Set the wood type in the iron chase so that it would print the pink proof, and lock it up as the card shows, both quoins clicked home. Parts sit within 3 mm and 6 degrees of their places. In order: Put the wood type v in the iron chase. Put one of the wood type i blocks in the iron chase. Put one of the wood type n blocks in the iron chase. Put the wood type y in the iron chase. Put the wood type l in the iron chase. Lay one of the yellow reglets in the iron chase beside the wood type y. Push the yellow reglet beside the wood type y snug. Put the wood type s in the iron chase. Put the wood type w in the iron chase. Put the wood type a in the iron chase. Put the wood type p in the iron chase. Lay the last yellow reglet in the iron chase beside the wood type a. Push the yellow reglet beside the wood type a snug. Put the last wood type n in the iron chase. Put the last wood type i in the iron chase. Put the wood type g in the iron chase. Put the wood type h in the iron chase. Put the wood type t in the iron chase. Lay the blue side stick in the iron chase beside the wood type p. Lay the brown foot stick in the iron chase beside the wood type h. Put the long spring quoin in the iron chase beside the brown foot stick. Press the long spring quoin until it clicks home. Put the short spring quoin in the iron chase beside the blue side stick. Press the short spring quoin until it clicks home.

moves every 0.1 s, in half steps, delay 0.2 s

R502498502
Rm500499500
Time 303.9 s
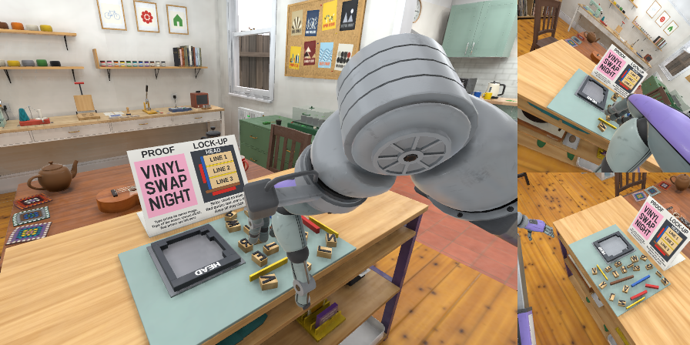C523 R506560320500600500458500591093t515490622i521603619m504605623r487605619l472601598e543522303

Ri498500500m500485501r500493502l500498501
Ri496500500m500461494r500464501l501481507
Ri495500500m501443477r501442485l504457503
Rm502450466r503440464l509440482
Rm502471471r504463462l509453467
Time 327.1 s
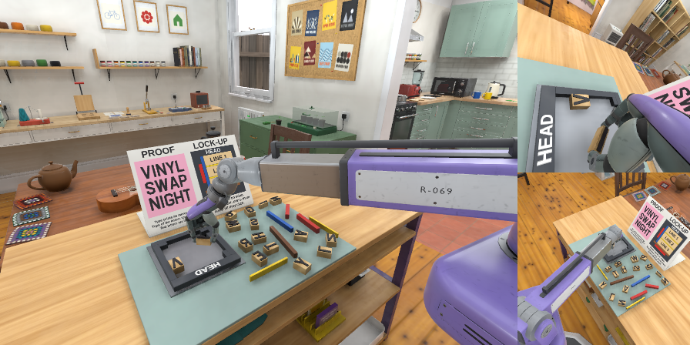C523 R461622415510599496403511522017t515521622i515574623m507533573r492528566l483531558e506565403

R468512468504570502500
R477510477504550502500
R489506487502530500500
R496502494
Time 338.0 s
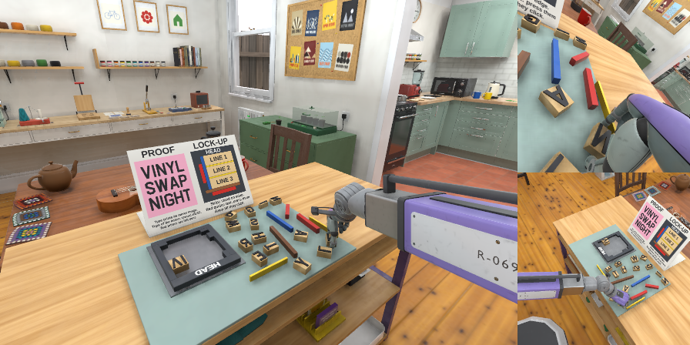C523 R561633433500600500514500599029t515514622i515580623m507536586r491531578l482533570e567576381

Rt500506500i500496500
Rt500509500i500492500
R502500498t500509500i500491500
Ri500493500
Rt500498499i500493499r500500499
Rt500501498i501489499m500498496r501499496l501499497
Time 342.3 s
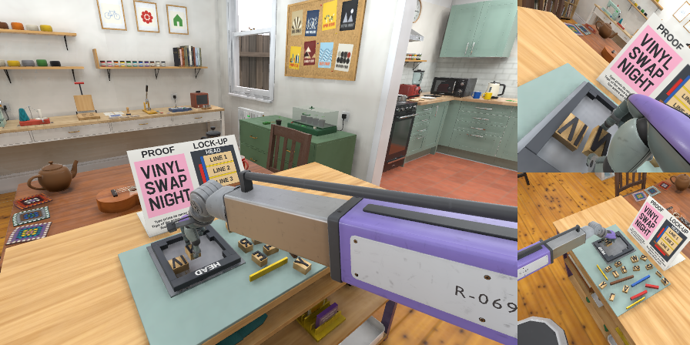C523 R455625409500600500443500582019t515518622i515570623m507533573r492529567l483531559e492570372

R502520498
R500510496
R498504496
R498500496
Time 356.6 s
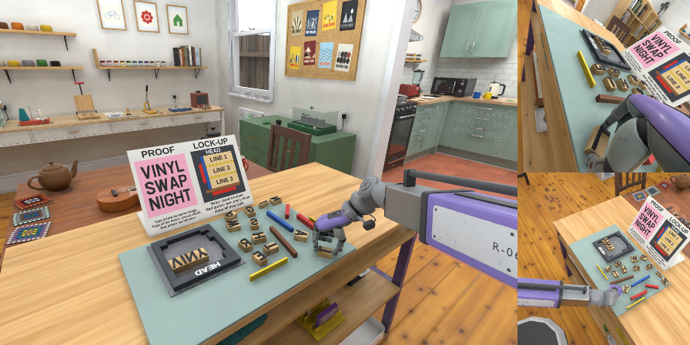C523 R552633418500600500404500528023t515516622i515572623m507536586r492531578l482532570e583576391

Rt500506499i500494500m500498496r500499496l501499496
R500496500t500507499m500498496r500499496l501499496
R500480500t500508499i501491499m500499496r500499496l501500497
R496462498500502500500t500509499m500499496r500499496l501500498
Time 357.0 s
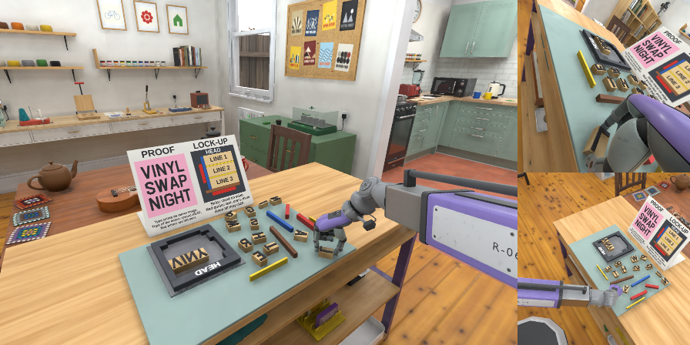C523 R552633418500600500404500528020t515517622i515570623m507534581r492530573l483531565e583576390

R470448498500508500500m500499496r500499496l500500498
R438444498500516500500
R406462498500522500500i501491499m500500497r500500497l500501499
R386484497502526500500
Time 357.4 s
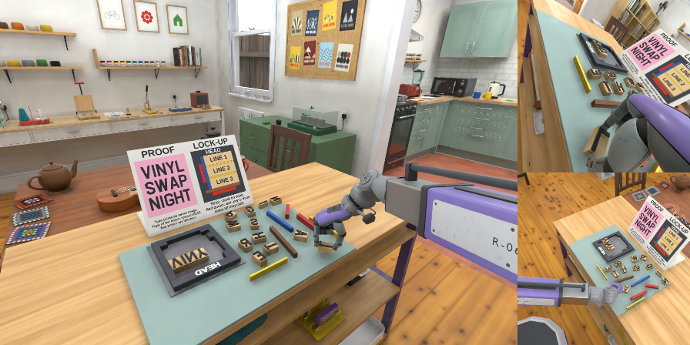C523 R550627418500600500405500530019t515517622i515570623m507532576r492529569l483530561e581571390

R378496496502528500500
R376498496502530502500m500501499r499501498
R374500496500530502500
R374500496500528502500
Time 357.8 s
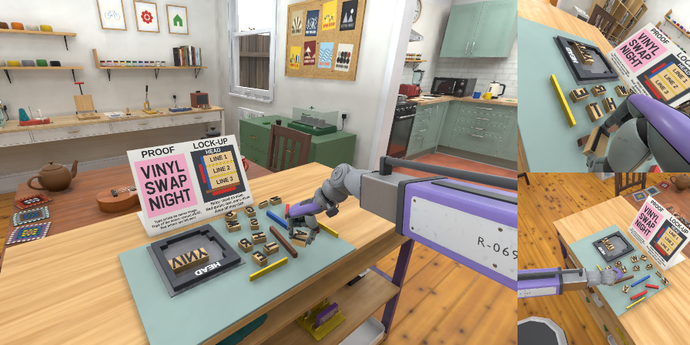C523 R528622418501600500411501546019t515517622i515570623m507532573r492529567l483531559e562567385

R376500496502528502500
R376498496502530502500
R374500496502530500500
R378500498502528500500
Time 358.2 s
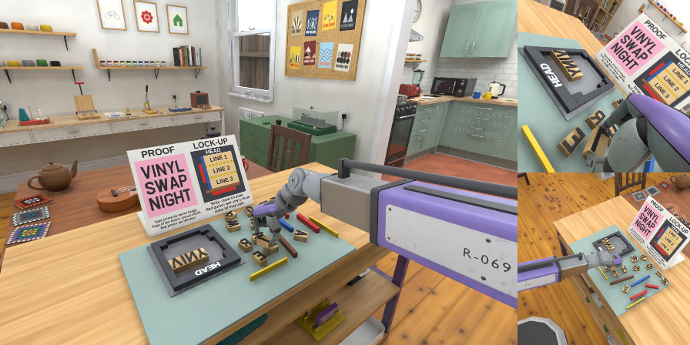C523 R503622417500600499422501563019t515517622i515570623m507533573r492529566l483531559e539567382

R390506497502526502500
R404508498502522502500
R430508498502516502500
R454506497500512500500
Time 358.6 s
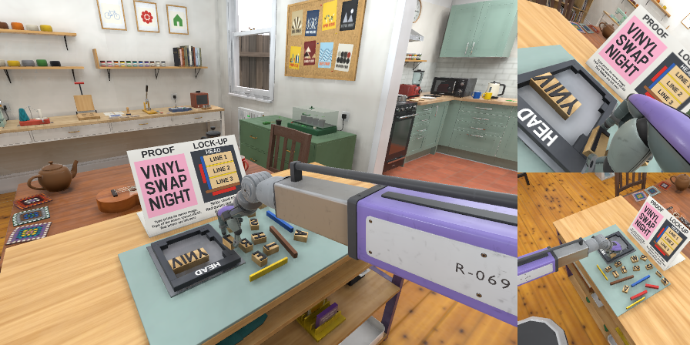C523 R478623417501600500436501577019t515517622i515570623m507533573r492529566l483531559e514568379

R480502497
hold
R502496500502500502500
hold
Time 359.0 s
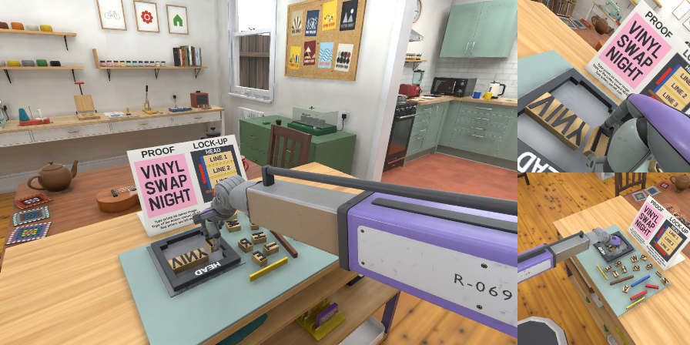C523 R467625417501600500443501582019t515517622i515570623m507533573r492529566l483531559e503570378

hold
R502510504500500504500
R499520508
R499528508500500504500
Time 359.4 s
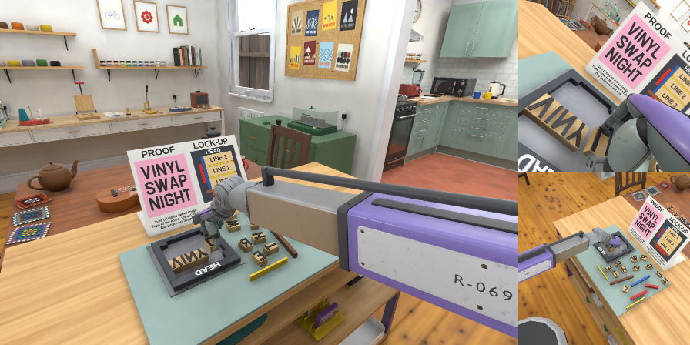C523 R467625417500600500443500582019t515517622i515570623m507533573r492529566l483531559e503570378

R502526502
R502518498
R500510498
R498506498
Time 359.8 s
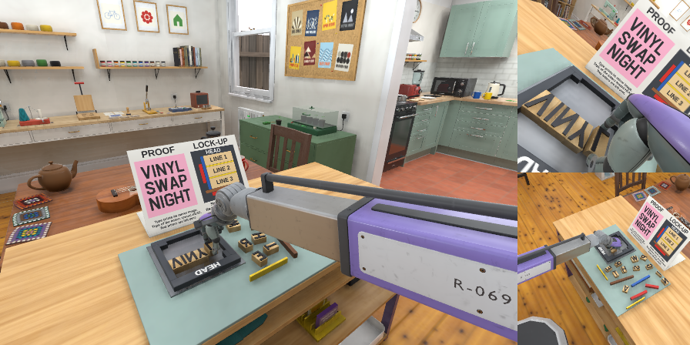C523 R466630418498600500443499582019t515517622i515570623m507533573r492529566l483531559e503575379

R498502496
hold
hold
hold
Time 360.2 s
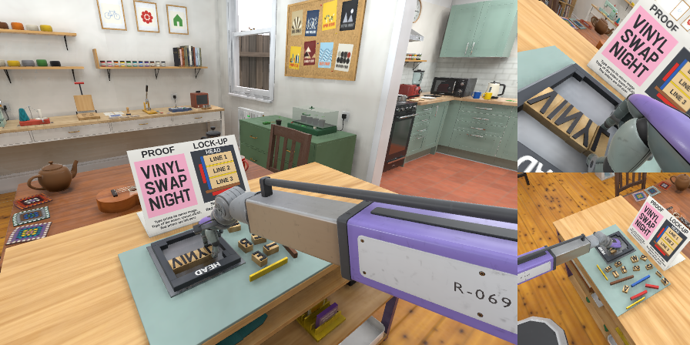C523 R466632418498600500443498582019t515517622i515570623m507533573r492529566l483531559e503576379

hold
hold
hold
R504496500
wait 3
R502498498t500504499i500495499r500500499
Rt499500500i500499500r500500499l499500500
Rt500499500i500501500r499500500l499500500
Rr499500500l501500500
Rt500499500i500501500r501500500l501500500
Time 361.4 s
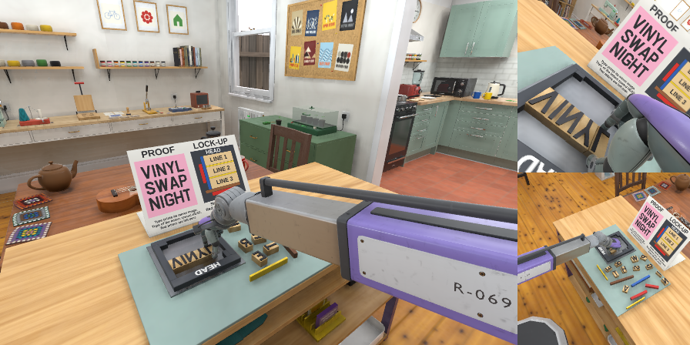C523 R466632417498600500443498582021t514516622i515571623m507533573r492529566l482531559e503576378

Rt500499500i500501500r501500500
Rt500495500i500505500m500500501l500500501
R502496498t500494500i500509500m500500506r499500504l500500502
R504492496t500496500m500501505r499501507l500500506
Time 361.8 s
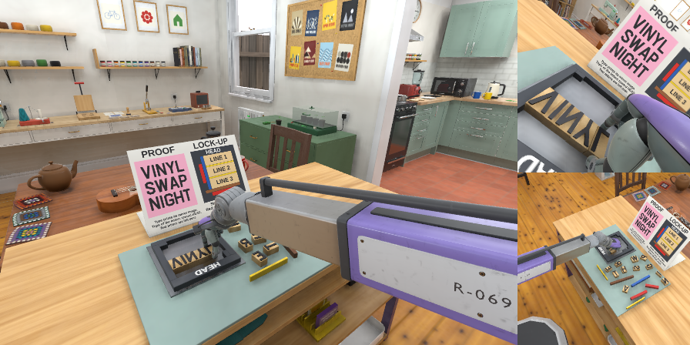C523 R466632417498600500443498582023t514515622i515572623m507533573r492529567l482531559e503576378

R504484496t501500500m500500507r499501507
R504474496t501502500m500500506r500502507l500501509
R502474498t500503500m499501506r500501503
Rt500503500r500501503
